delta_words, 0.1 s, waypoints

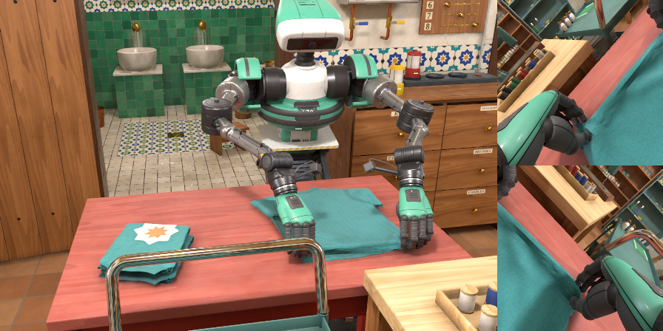R 120 620 1032, 1 100 -8, 39 -7 -92, 15, tips 15 32 125, 21 61 125, 4 61 125, -13 61 121, -28 63 109. L 380 623 1062, 1 100 -7, 13 7 99, 16, tips 15 -31 125, 21 -61 125, 4 -61 125, -12 -61 122, -27 -64 109. Base. Camera 644, -1 36 93, 100 1 0

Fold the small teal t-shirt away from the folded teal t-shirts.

R left 1 near 1 tipaway 0 open 5t500500500i500503500m500502500r500503500l500503500 L right 0 open 4t500501500i500498500m500498500r500497500l500498500 B500500500
